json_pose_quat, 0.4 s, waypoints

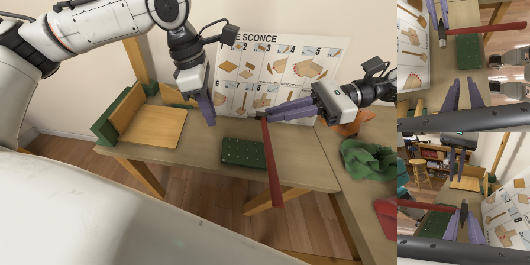R 500 -82 119, -17 85 -50, 98 19 0, 20. L 414 85 129, 6 -32 -95, -97 -23 2, 21. Base. Head 20 52. Camera 141 26 415, 58 21 -79, 34 -94 0
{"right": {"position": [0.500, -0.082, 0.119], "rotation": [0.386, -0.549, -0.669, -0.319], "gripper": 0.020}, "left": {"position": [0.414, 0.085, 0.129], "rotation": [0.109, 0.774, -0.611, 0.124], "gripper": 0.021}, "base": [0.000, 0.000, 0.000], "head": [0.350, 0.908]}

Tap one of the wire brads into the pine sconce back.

{"right": {"position": [0.500, -0.083, 0.119], "rotation": [0.390, -0.549, -0.667, -0.317], "gripper": 0.000}, "left": {"position": [0.424, 0.027, 0.073], "rotation": [0.123, 0.749, -0.634, 0.146]}, "head": [0.348, 0.908]}
